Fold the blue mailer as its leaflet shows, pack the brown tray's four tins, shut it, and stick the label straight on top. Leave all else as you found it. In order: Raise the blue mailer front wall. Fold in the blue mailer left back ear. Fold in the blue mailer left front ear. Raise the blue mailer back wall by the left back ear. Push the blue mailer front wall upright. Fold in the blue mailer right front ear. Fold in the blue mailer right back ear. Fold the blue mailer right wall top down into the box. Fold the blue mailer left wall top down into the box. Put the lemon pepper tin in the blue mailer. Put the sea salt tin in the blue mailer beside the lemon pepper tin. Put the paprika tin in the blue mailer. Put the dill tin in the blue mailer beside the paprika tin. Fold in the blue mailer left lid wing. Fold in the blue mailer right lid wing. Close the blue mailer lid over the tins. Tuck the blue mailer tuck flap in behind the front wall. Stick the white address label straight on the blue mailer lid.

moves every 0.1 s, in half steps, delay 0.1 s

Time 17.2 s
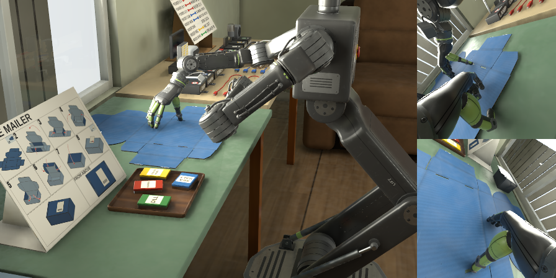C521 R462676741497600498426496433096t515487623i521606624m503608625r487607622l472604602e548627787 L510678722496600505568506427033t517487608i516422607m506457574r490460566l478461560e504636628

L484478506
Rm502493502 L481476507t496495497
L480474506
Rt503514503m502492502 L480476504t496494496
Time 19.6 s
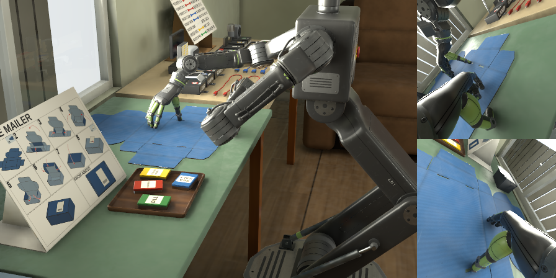C521 R461676741497600498426496433096t514488623i521606624m504607625r487607622l472604602e548627787 L512679721495600505568507427030t516484607i516422607m506457574r490460566l478461560e506638627

hold
hold
Rm502487502
L497500501
L492500503
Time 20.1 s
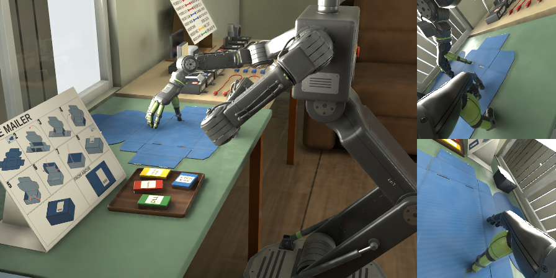C521 R461676741496600498426496433096t515488623i521606624m504607625r487607622l472604602e548627787 L512679721495600505568507427030t516484607i516422607m506457574r490460566l478461560e506638627

L487502505
Rm501488502 L487502505t499500500
Rt504515503 L490502502
L490502502
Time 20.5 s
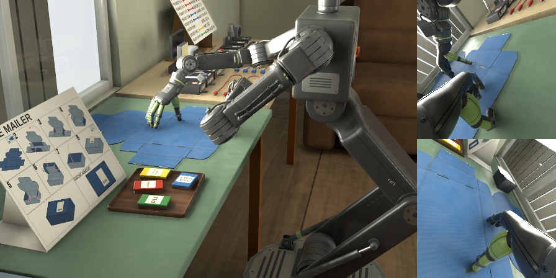C521 R461676741496600498426496433096t515488623i521606624m504606625r487607622l472604602e548627787 L510679722496600505568507427031t517485607i516422607m506457574r490460566l478461560e506638628

Rt504514503 L488504501
L488504501
Lt498498499
Rm501489502 Lt497497499
R509534500t505514504
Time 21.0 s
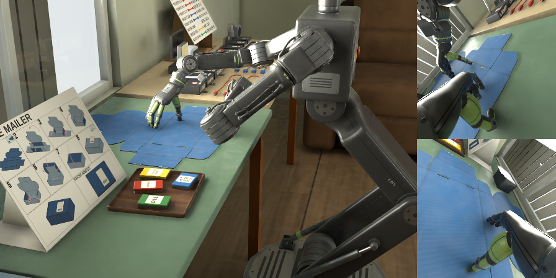C521 R461676741496600498426496433096t514488623i521606624m504606625r487607622l472604602e548627787 L510679722496600505568506427032t517487608i516422607m506457574r490460566l478461560e505637628

Lt497496499
Rm500490502
Lt496496499
L488504503501500503500
L488502503500500504500
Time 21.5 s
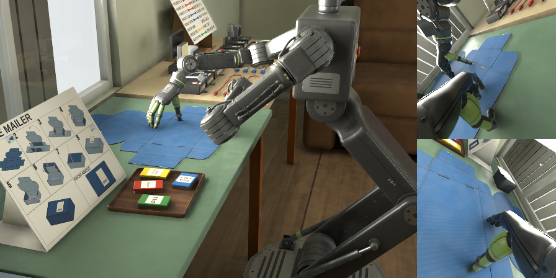C521 R461676741496600498426496432096t514488623i521606624m504605625r487607622l472604602e548627787 L510679722496600505568506427032t517486607i516422607m506457574r490460566l478461560e506637628

Rt506513503 L488498503t496495498
Rm501491502 L486494502499500502500t495495498
Rt507513503 L485488504
L485484504
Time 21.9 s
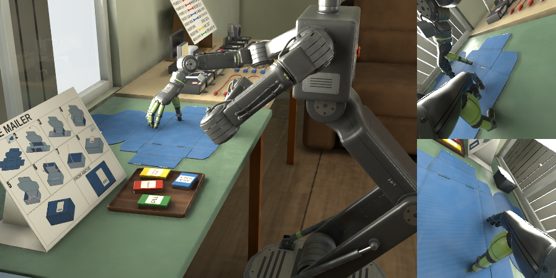C521 R461676741496600498426496432096t514488623i521606624m504606626r487607622l472604602e548627787 L510679722495600504568507427032t517486608i516422607m506457574r490460566l478461560e505637628

Rm502491502 L485482504t495494497
R507536499499500497500 L482480505t495494496
L482478505
Rt507512503 L481474507t495493496
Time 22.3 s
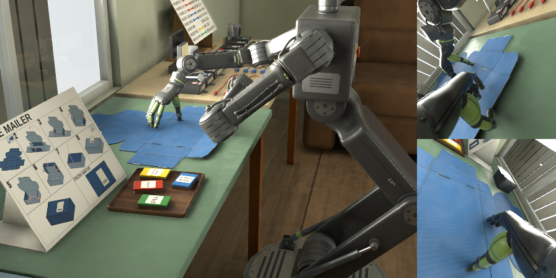C521 R461676741496600499426496432096t515488623i521606624m504606626r487607622l472604602e548627787 L509676722495600504568507427032t516486608i516422607m506457574r490460566l478461560e505636628

Rm501492501 L480474506t495493495
L480476506
Rm501493501 L480484506
Rm502493501
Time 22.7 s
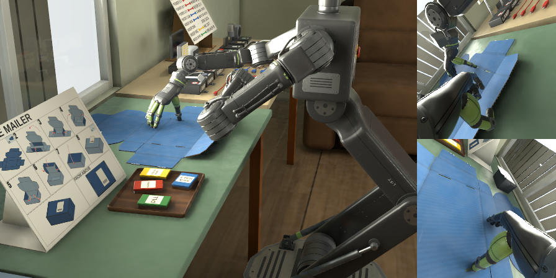C521 R461676741496600499426496432096t515488623i521606624m504605626r487607622l472604602e548627787 L508672722495600504568507427030t516485608i516422607m506457574r490460566l478461560e503635629

L484496506
hold
Rm502494501
Lt497495496
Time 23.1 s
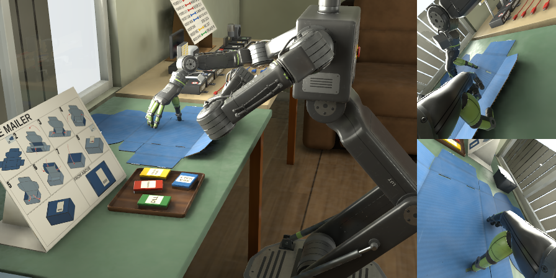C521 R461676741496600499426496432096t515488623i521606624m504605625r487607622l472604602e548627787 L508671722495600504568507427030t515484607i516422607m506457574r490460566l478461560e503634629

L503504499504500502500t497496496
Rt508511503 L513508495506500505500
Rt508510503 L519522493508500506500t500501499
R512534499t507510503m501495502 L514538493508500506500t503505502
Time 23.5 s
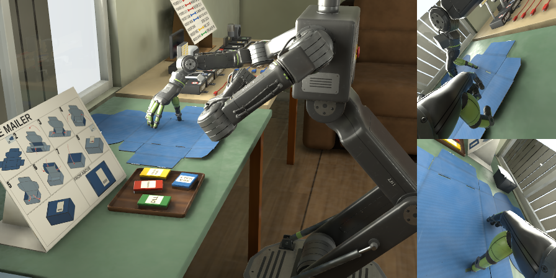C521 R461676741496600499426496432096t515488623i521606624m504605625r487607622l472604602e548626787 L510672722493600507568509427024t513479605i516422607m506457574r490460566l478461560e504636628

Rt506509503m501496502 L503536499506500505500t503506502
Rt506509502 L485516504507500508500
L475500506511500510500
Rm501496501 L478492505515500514500t500501500e502498481
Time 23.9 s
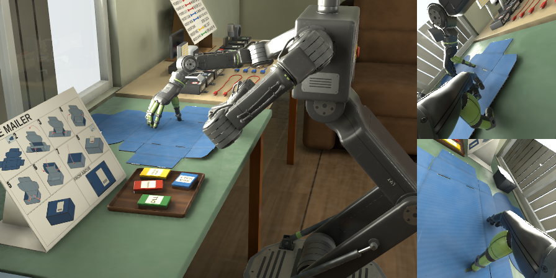C521 R461676741496600498426496432096t516488623i521606624m505605625r487607622l472604602e548627787 L510678722488599512568517428030t516484607i516422607m506457574r490460566l478461560e508640625

R512534499m501497502 L479484503519500520500
Rt507507503 L479480501524500525500t497497499
Rt508506503 L479478501526500525500
R510536498t509505502m501496501 L477474502526500525500t495494498
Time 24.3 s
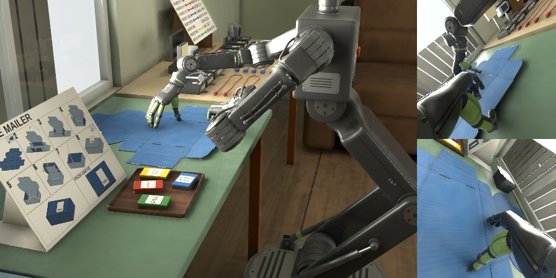C521 R461676741495600498426495433096t515490623i521606624m504606626r487607622l472604602e548627787 L508675723476594525564534431035t519489608i516422607m506457574r490460566l478461560e510641620

Rt509505502 L474474503524500525500t495493497
Rt509505501 L471474504525498523500t494492497
L468472507523498522500t494493497
L462466511521500521500t494494497e501496489
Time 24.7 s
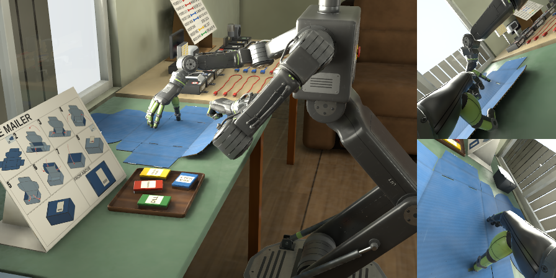C521 R461676741496600499426496432096t511490623i521606624m503606626r487607622l472604602e548627787 L506669723462583541557555439032t518486607i516422607m506457574r490460566l478461560e514643614

Rt512504502m503497501 L464472511515500516500t495494498
Rm503497500 L472490507506500510500
Rm503497500 Lt497499499
Rt511504501 L493498501t498500500
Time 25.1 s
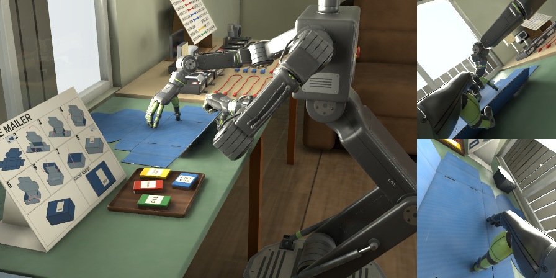C521 R460676741496600499427496432096t511489623i521606624m504606625r487607622l472604602e548626787 L501664724454575548551567445027t514481606i516422607m506457574r490460566l478461560e514643613

Lt498501500
Rt511503501 L485492504
L470482508t499501500
L456478512t499501500
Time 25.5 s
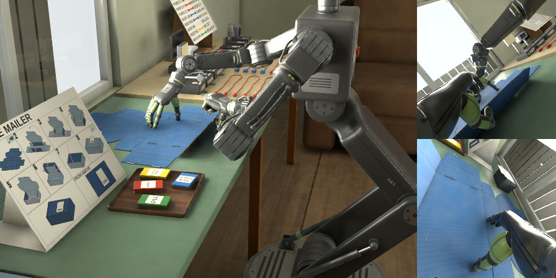C521 R460676741496600500427497432096t511489623i521606624m504606625r487607622l472604602e548626787 L500663725454574549550567446028t514482606i516422607m506457574r490460566l478461560e514643613

Rt510503501m503497502 L451480514t500501500
L451488514498498499500e475478510
Rm503498502 L451498514495498496500t500501500
Rt510504501 L451508514491500491500
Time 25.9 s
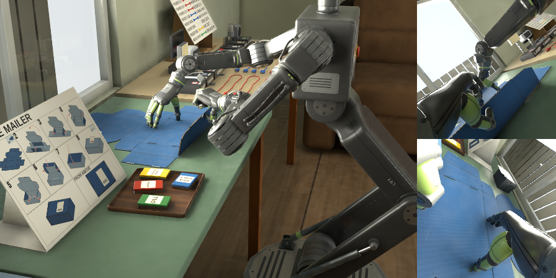C521 R460676741496600499426496432096t511489623i521606624m504606625r487607622l472604602e548626787 L492660727454575548551567445030t515484607i516422607m506457574r490460566l478461560e510639615

Rt509504501m502498501 L453516515486500487500
Rt509503501 L456524514484500483500
Rt509502500 L457528515480500482500
L469524510483500485500t499501500
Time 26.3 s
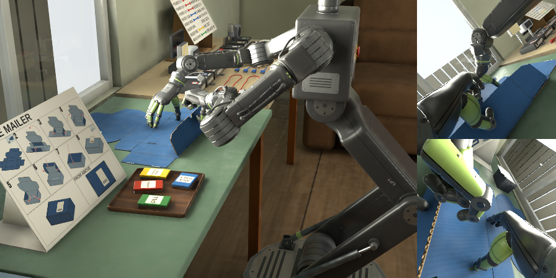C521 R461676742496600499426497432096t511490623i521606624m504607625r487607622l472604602e548626787 L483663730461582541556557440030t516484607i516422607m506457574r490460566l478461560e505634619

Rt508501500m502497501 L482514505491498491500
L506494496e493490501
Rt508502501 L530468488e493486492
Rm502497501 L552458483
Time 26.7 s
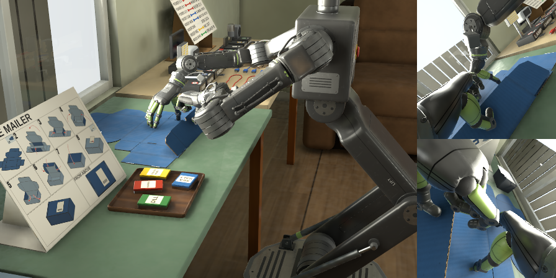C521 R461676741496600499426497432096t511489622i521606624m504607625r487607622l472604602e548626787 L481666731467588535560548436030t516484607i516422607m506457574r490460566l478461560e502631622

L564462482
L567470481495502496500
Rt508503501 L564478482486500487500e490490515
L548486487485500486500t501500500
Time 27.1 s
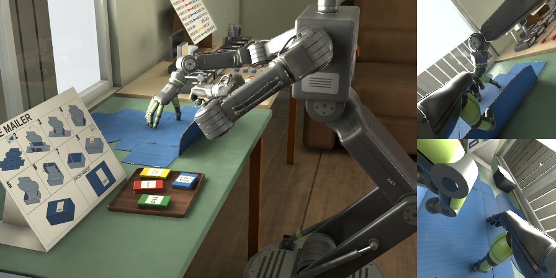C521 R460676741496600499426496433096t511489622i521606624m504606625r487607622l472604602e548626787 L493658727468589534561546436031t515485607i516422607m506457574r490460566l478461560e502630620

L524494496
Rm501497501
L500498500
R512536497
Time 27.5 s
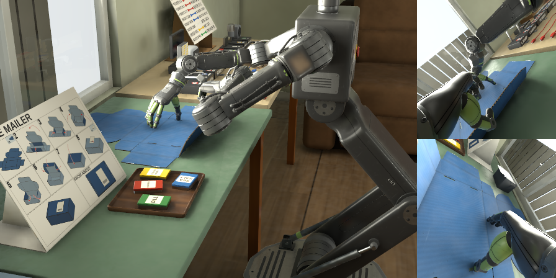C521 R461676741496600499426497433096t511489622i521606624m504607625r487607622l472604602e548626787 L500656725474592528563538433031t516485607i516422607m506457574r490460566l478461560e500629623

hold
hold
hold
hold
Rt509503501
hold
Rm502498501
hold
hold
hold
hold
hold
hold
hold
hold
Rt509503501
hold
hold
Rt510502501
hold
Rm501498501
L500500500
Rt510503501
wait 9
Rt511502501
hold
hold
Rm501499502
Rt511503501
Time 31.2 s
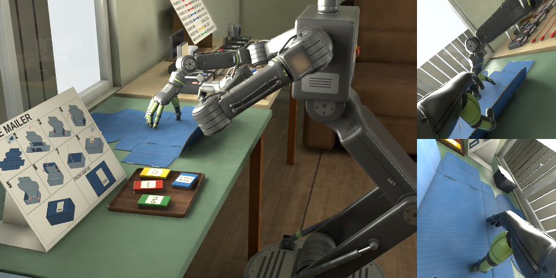C521 R460676741496600499427496432096t512489622i521606624m504606625r487607622l472604602e548626787 L500656725474592528563538433031t516485607i516422607m506457574r490460566l478461560e500629623

hold
R514536498m501499501
hold
Rm501499500
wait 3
R512534497 L487470485
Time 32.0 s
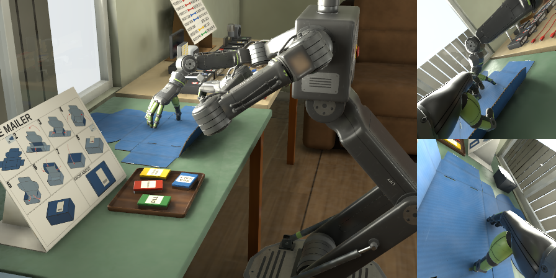C521 R461676741496600499427497432096t512489622i521606624m504607625r487607622l472604602e548626787 L500656725474592528563538433031t516485607i516422607m506457574r490460566l478461560e500629623

R515532496 L475446468499498497500
R526530492 L463450452494498493500
R536530489 L456472444490496489500e490448447
R542530487 L449484440488494488500e495448445
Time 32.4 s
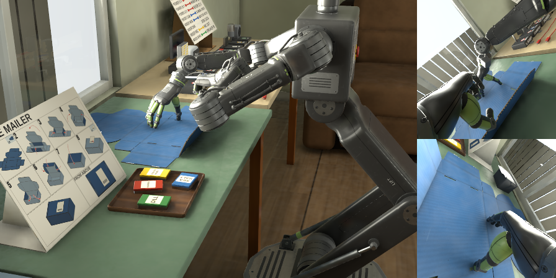C521 R461676741496600499427497432096t512490622i521606624m503608625r487607622l472604602e548626788 L495649719476594526565535433031t516485607i516422607m506457574r490460566l478461560e499623617

R544528488 L449490440486494487500
R544528488m502495501 L447492439486494487500
R544528488m503494501 L447492439486494487500
R544528488m503493501 L448494438487492485500
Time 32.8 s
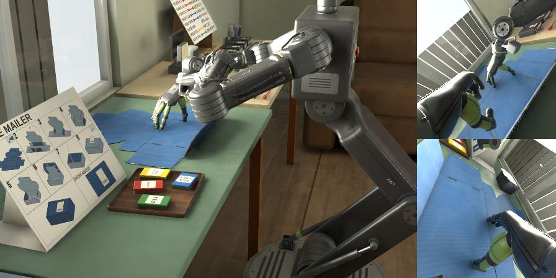C521 R467676739496600499427496432096t513491622i521606624m503610625r487607622l472604602e553628791 L484647705484597516570523433031t516485607i516422607m506457574r490460566l478461560e499613605

R543526489 L451494444487492485500
R532526493m502493502 L470494466
Rm502493502 L490496489
Rm502492502
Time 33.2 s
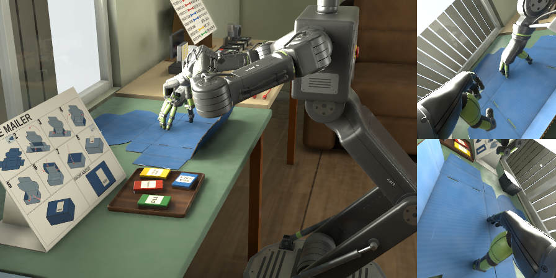C521 R473676737496600499427496432096t513491622i521606624m504608625r487607622l472604602e556629793 L475646694492599507575511435031t516485607i516422607m506457574r490460566l478461560e501607597

Rt509500500
Rm501492502 L502500501
Rm501491502
Rt508500501 L504500502
L504500502
Rm501490502
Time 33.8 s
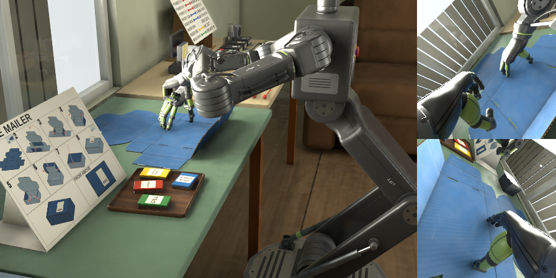C521 R473676737496600499427496432096t513491622i521606624m504608625r487607622l472604602e556629793 L475646694492599507575511435031t516485607i516422607m506457574r490460566l478461560e501607597

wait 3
Rm502490502
hold
hold
Rm502490501
hold
R517516497498494495500 L482504491495496496500
R520494490498482495500 L439518471490488489500e496484498
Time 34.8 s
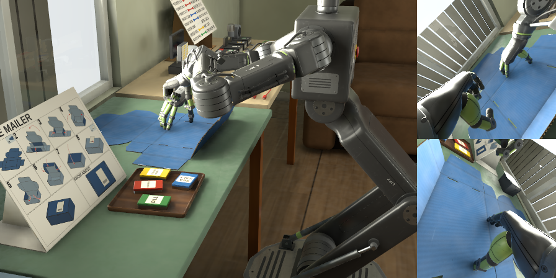C521 R473676737496600498427496432096t513491623i521606624m505605625r487607622l472604602e556629793 L475646694493599507575510435031t516485607i516422607m506457574r490460566l478461560e501607597

R524480483500472496500 L404528454488484483500
R526480473499460497500m500499501 L392534448486482482500
R530488465499452497500t497498500m499506500 L398544458488482483500
R532494464499450497500t495497500m498508499 L406562473489486486500
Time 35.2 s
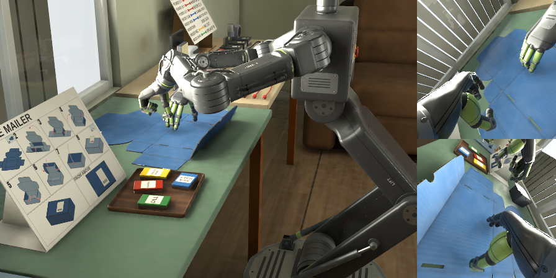C521 R478673732499600498446498416096t521491623i521606624m506599627r487607622l472604602e554627793 L455653684505600497583495444031t516485607i516422607m506457574r490460566l478461560e500605598

R526494473498460499500t495497500 L413580487490490489500
R515496487498478499500m499503499 L419592497492492489500
R505498498 L439578502494496493500
L472540502
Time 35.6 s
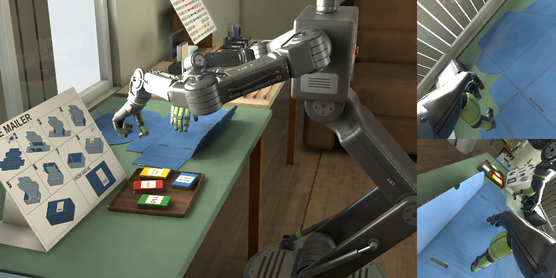C521 R482673727501600497467497405096t516488623i521606624m504606625r487607622l472604602e551627790 L436670681516598492585482451031t516485607i516422607m506457574r490460566l478461560e496610610

R503498499
hold
hold
hold
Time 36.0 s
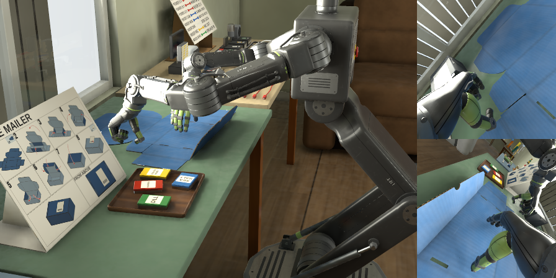C521 R482673727501600497467497406096t515488623i521606624m504606625r487607622l472604602e551627790 L434673682515598491585482451031t516485607i516422607m506457574r490460566l478461560e495612614

hold
R501500503 L501498503
hold
L502496501
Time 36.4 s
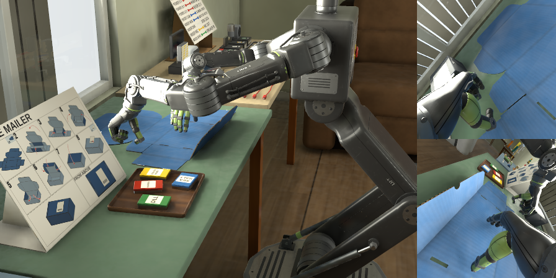C521 R482673728501600497467497406096t515488623i521606624m504606625r487607622l472604602e551627790 L434673682515598491585482451031t516485607i516422607m506457574r490460566l478461560e495612614

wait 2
R502500501
R502514501
R503530499
R503530499
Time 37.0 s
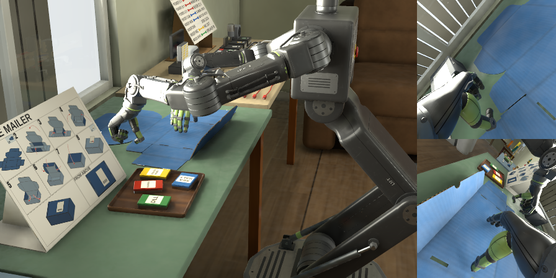C521 R482674728501600497467497406096t515488623i521606624m504606625r487607622l472604602e552628790 L434673682515598491585483451031t516485607i516422607m506457574r490460566l478461560e495612614

R504524502
R504526502m500501501
R504528502
Rt499503501m500502501
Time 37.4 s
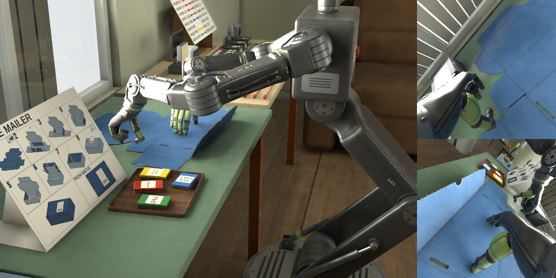C521 R482676727499600496467496406096t516486622i521606624m504605624r487607622l472604602e552629789 L434673682515598491585483451031t516485607i516422607m506457574r490460566l478461560e495612614

Rt499504501m499503501
R505530503t498505501
Rt498505502m498504501
Rt498506502
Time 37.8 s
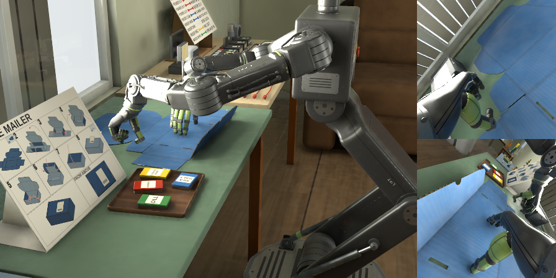C521 R482676727499600496467496406096t516485622i521606624m505605625r487607622l472604602e552629789 L434673682515598491585483451031t516485607i516422607m506457574r490460566l478461560e495612614

Rt498507502
Rm498505501
Rt498507502
Rt498508502
Rm498505501
hold
R504528502t497509502m498505501
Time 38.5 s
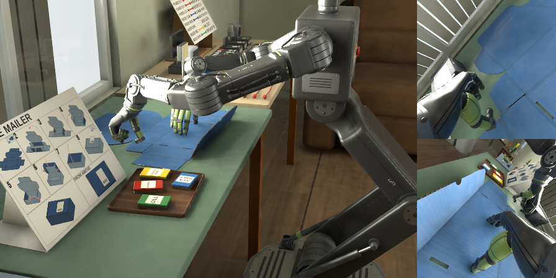C521 R482676727499600496467496406096t516486622i521606624m505605625r487607622l472604602e552629789 L434673682515598491585483451031t516485607i516422607m506457574r490460566l478461560e495612614

Rm497505501
Rm497505501
Rt497509502
Rm497505500
hold
R503530499t497508502
Rt497507501
R503528499t497506501
Rm498504500
hold
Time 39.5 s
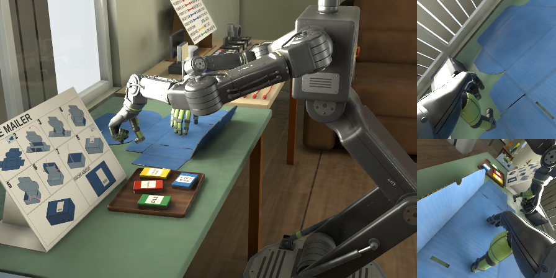C521 R482676728500600496467496406096t515487622i521606624m503608625r487607622l472604602e552629789 L434673682515598491585483451031t516485607i516422607m506457574r490460566l478461560e495612614

R503528499 L497504501
Rm499502500 L494516504500502500500
L491522505500504500500
Rt496506501m499501500
hold
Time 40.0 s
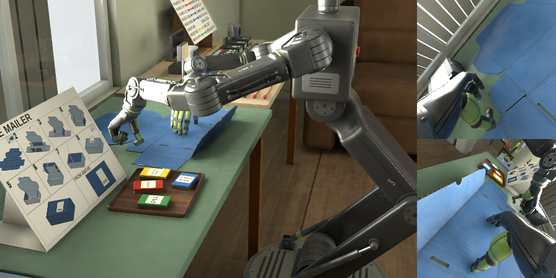C521 R482676728500600496467496406096t515487622i521606624m504608625r487607622l472604602e552629789 L433675682515598491585483450031t516485607i516422607m506457574r490460566l478461560e495613616

Rm499500501
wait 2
Rm499499501
L498500499
Rm499498502 L496502498
hold
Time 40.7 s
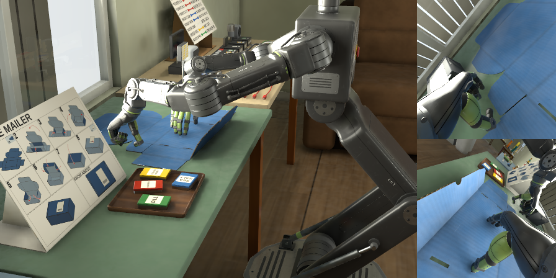C521 R482676728500600496467497406096t515487622i521606624m504608625r487607622l472604602e552629789 L433676682515599491585483449031t516485607i516422607m506457574r490460566l478461560e495613616

hold
Rt495506501m499498502
Rm499497502
Rm499497501
L500504500
Rm500497501 L500508500
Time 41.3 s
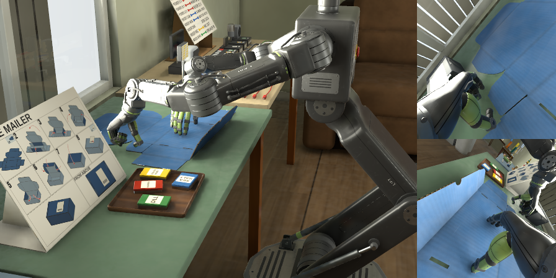C521 R482676727499600496467496406096t515486622i521606624m504607625r487607622l472604602e552629789 L433676682515599491585483449031t516485607i516422607m506457574r490460566l478461560e495613616

L500512500
L499512502
Rt495507501m500496502 L499512502
L498512499
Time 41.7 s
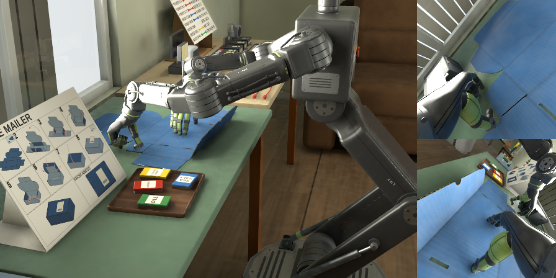C521 R482676727500600496466496406096t515486622i521606624m504607625r487607622l472604602e552629789 L433678683515599491585483449031t516485607i516422607m506457574r490460566l478461560e495614617

L499512497
L500500500
L501498498
Rm500495502 Li499499501
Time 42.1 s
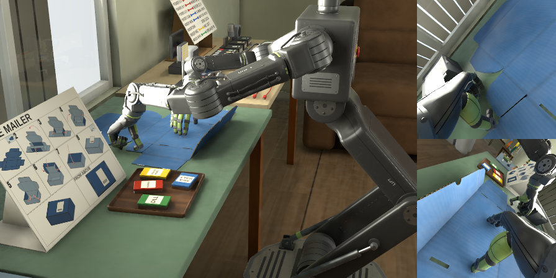C521 R482676728500600496466496406096t515486622i521606624m504608625r487607622l472604602e552629789 L433679683514599491585483449031t516485607i516422607m506457574r490460566l478461560e495615617

Li500500501
hold
Rm500494502 Li500499500
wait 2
L503502499
Rm500493502 L504502500
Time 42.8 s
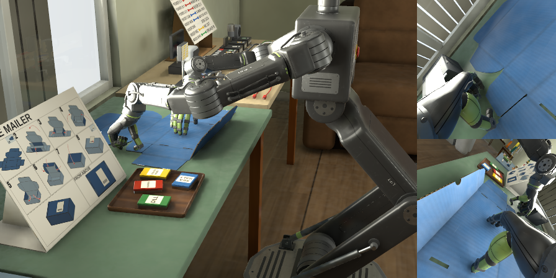C521 R482676728500600496466496406096t515486622i521606624m504608625r487607622l472604602e552629789 L433679682515599491585483449031t516485607i516421607m506457574r490460566l478461560e495615617

L506502501
Rt494507500 L506502501
L506502501i500500501
hold
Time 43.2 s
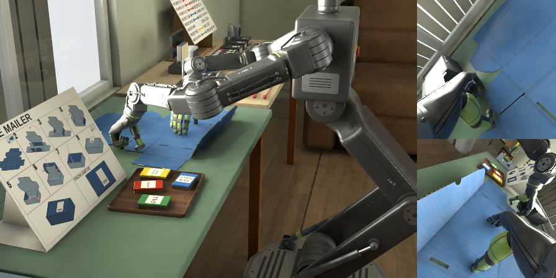C521 R482676727500600496466496406096t515486622i521606624m504608625r487607622l472604602e552629789 L434679682514599491585483450031t516485607i516421607m506457574r490460566l478461560e495615616

Rm500492502
Rt496506501 Li500501501
Rt496507501
hold
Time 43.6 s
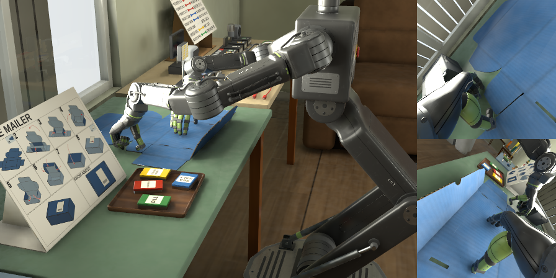C521 R482676727499600496466496406096t515486621i521606624m504607625r487607622l472604602e552629789 L435679682514599491585483450031t516485607i516421608m506457574r490460566l478461560e495615616

Rt498507501
Rm499492502
Rm499491502 L503504499
L504504500
Rt497508502
hold
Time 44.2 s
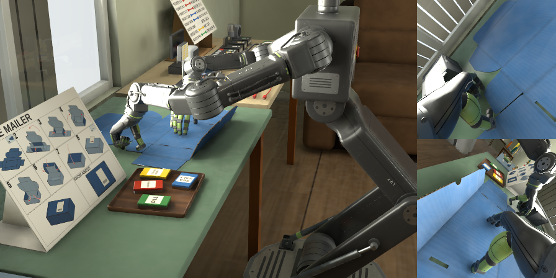C521 R482676727499600496467496406096t516486621i521606624m504607625r487607622l472604602e552629789 L435679682514599491585483450031t516485607i516422608m506457574r490460566l478461560e496615615

hold
R505528503
Rt497508501
Li500499500
Rm500491503
Rt498508502 L502504501
L504502502
L504502500
